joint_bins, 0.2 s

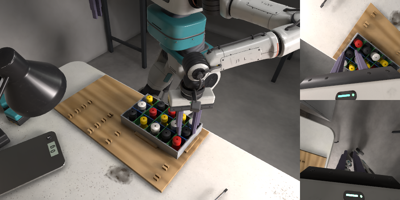R joints 88 69 -70 133 -78 104 -58, 318 -269 210, 0 0 -100, -84 -54 0, 24. L joints 73 100 -89 122 84 -76 -91, 291 457 68, -1 0 -100, 91 -41 -1, 40. Torso joints 308. Base. Camera 637 828 669, -36 -64 -68, -87 49 -1

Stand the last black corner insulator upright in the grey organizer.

128 128 128 128 128 128 128 47 131 130 135 130 133 120 127 79 128 128 128 128
